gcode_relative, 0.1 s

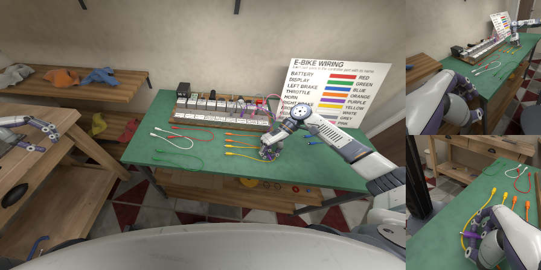R 402 -309 -4, -44 1 -90, 1 100 0, 1, tips 18 34 106, 22 56 108, 7 44 65, -10 41 58, -21 40 52. L 390 479 183, -25 -49 -84, -75 64 -15, 24, tips 15 -28 124, 21 -66 125, 4 -66 125, -12 -67 122, -27 -69 109. Base. Camera 125 -4 538, 61 -3 -79, -5 -100 0

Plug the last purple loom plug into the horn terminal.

T1 G91 G1 X0.0 Y0.0 Z0.0 A0.0 B0.0 C0.0 S0.0
T1 M100 (thumb) -0.1 2.0 -1.9
T1 M100 (index) 0.2 -2.0 -1.9
T1 M100 (middle) 0.0 1.0 -0.9
T2 G91 G1 X0.0 Y0.0 Z0.0 A0.0 B0.0 C0.0 S23.4
